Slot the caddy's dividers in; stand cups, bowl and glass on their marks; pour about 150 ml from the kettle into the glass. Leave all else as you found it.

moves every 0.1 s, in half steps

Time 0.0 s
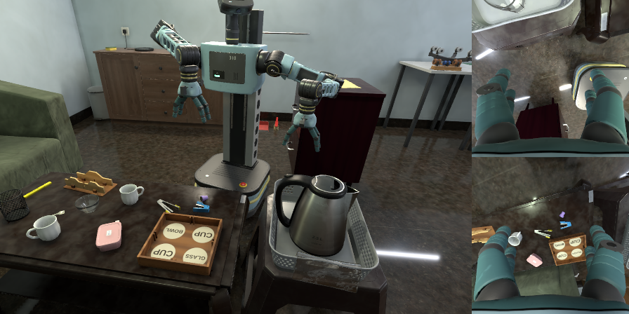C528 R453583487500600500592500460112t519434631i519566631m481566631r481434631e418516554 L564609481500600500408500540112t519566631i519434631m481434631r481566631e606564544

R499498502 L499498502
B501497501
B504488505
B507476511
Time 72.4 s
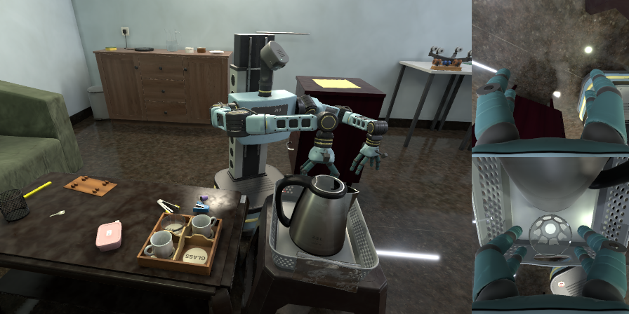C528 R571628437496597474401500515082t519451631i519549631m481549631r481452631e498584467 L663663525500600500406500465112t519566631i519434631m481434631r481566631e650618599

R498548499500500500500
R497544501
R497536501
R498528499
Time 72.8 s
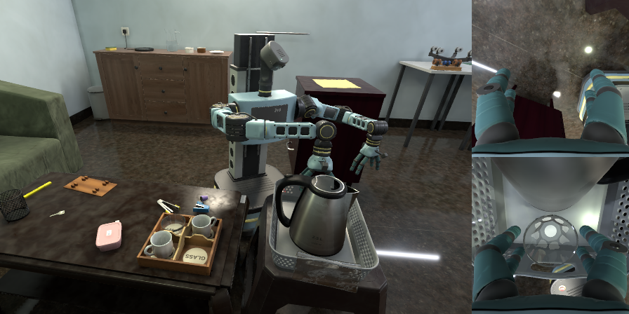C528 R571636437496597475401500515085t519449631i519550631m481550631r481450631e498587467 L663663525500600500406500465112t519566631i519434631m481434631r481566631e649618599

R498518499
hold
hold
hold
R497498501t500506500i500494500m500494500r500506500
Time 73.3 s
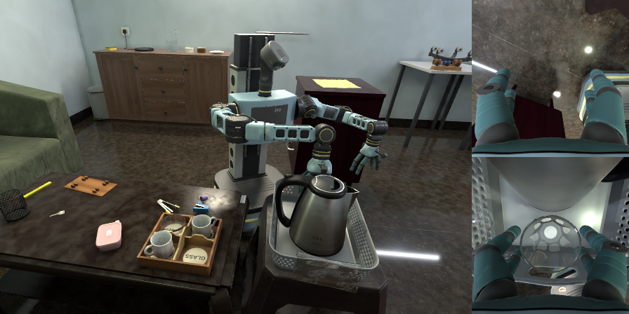C528 R571638437496597475401500515085t519449631i519550631m481550631r481450631e498588466 L663663525500600500406500465112t519566631i519434631m481434631r481566631e649618599

Rt500513500i500488500m500488500r500512500
Ri500488500m500488500
Rt500512500i500488500m500488500r500511500
Rt500501500i500497500m500497500r500502500
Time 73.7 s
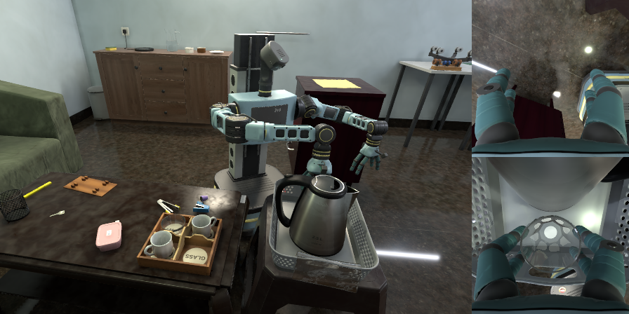C528 R571638437496597475401500515064t519460631i519541631m481540631r481461631e498588466 L663663525500600500406500465112t519566631i519434631m481434631r481566631e649618599

Rt500506500i500490500m500491500r500508500
Rt500511499i500481498m500483498r500516498
Rt500513499i500480498m500482498r500518498
R499494502
R499472502
R497442501
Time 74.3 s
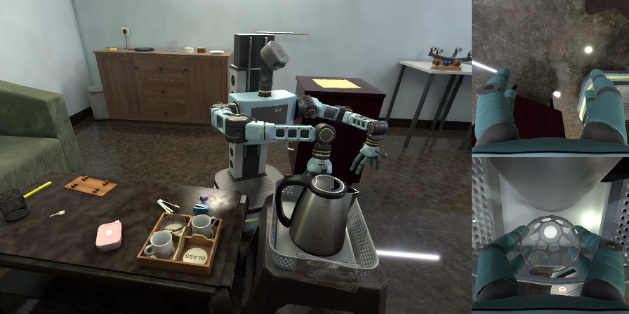C528 R571637437496597475401500515062t519461631i519539631m481538631r481463631e498588467 L663663525500600500406500465112t519566631i519434631m481434631r481566631e649618599

R497404501
R497376501
R495360502
R486360503
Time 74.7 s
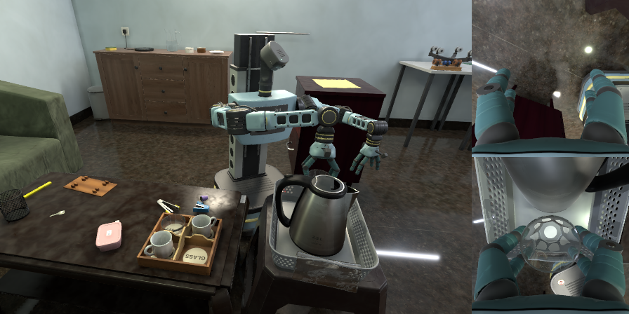C528 R570619437496597475401500515062t519461631i519539631m481538631r481463631e499580469 L663663525500600500406500465112t519566631i519434631m481434631r481566631e649618599

R453386506500498500500
R415420508e423454499
R382462511500496500500e382470489
R364494514
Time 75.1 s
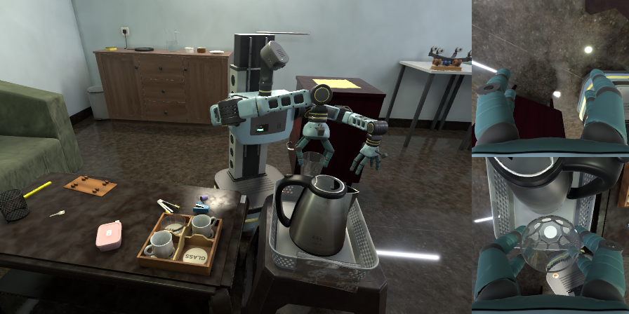C528 R560604438497597474401501514062t519461631i519539631m481538631r481463631e489572469 L663663525500600500406500465112t519566631i519434631m481434631r481566631e649618599

R357514516500496500500
R355522515
R354524513502496501500
R353524508
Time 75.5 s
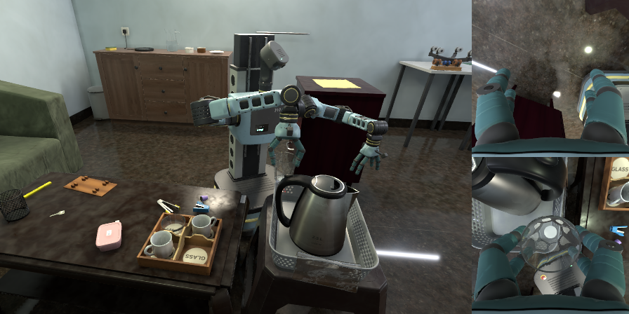C528 R536606440498596473401501511062t519461631i519539631m481538631r481463631e465574469 L663663525500600500406500465112t519566631i519434631m481434631r481566631e649618599

R353524497501496503500
R356524486501496503500
R360526468
R364526452502496501500
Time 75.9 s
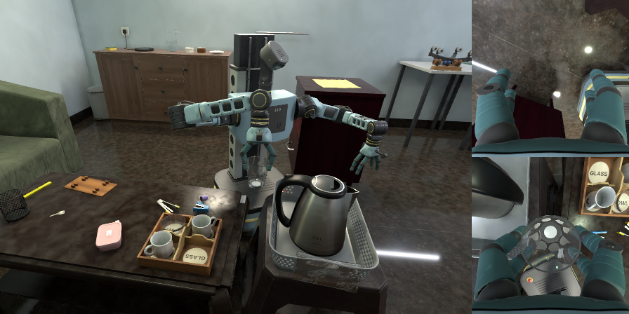C528 R512610437498596474400501509062t519461631i519539631m481538631r481463631e444581475 L663663525500600500406500465112t519566631i519434631m481434631r481566631e649618599

R372526438502496501500
R377524423e445522539
R388524412499496502500
R394524402499496502500
